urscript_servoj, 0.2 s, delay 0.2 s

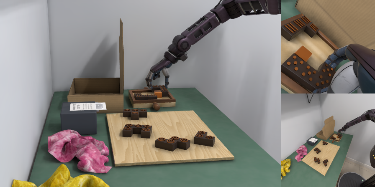R joints 77 78 -114 83 85 -17 10, 462 -459 830, 0 1 -100, 100 1 0, 50, tips 13 7 105, 20 70 105, 5 70 105, -8 36 47, -18 35 43. Torso joints 683. Base. Camera 749 1040 1224, -14 -95 -27, -99 14 1
servoj([1.3462, 1.3673, -1.9874, 1.4444, 1.4887, -0.2917, 0.1711])
rq_move(96)
set_thumb([0.013, 0.007, 0.105])
set_index([0.020, 0.070, 0.105])
set_middle([0.005, 0.070, 0.105])
set_ring([-0.008, 0.036, 0.047])
set_little([-0.018, 0.035, 0.043])
set_torso([0.683])
set_base([0.000, 0.000, 0.0000])

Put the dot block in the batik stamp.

servoj([1.3285, 1.3551, -1.9912, 1.4256, 1.5043, -0.2734, 0.1589])
rq_move(115)
set_thumb([0.013, 0.006, 0.105])
set_index([0.020, 0.069, 0.105])
set_middle([0.005, 0.069, 0.105])
set_base([0.000, 0.000, -0.0002])
